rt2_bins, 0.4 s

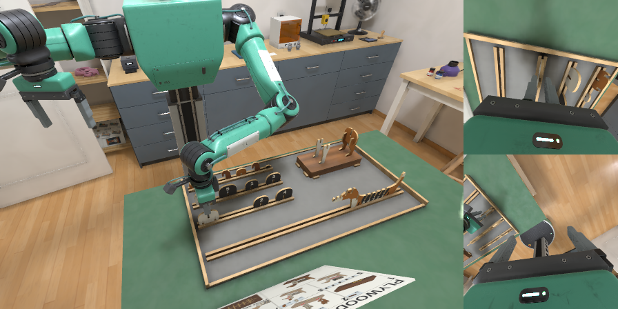R 427 -349 390, -1 0 -100, -39 -92 0, 110. L 579 -56 95, 0 0 -100, -100 -1 0, 17. Base. Camera 1040 -106 687, -74 23 -64, 32 95 -3

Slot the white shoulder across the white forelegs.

0 128 128 128 128 128 128 0 129 129 116 128 128 128 216 128 128 128
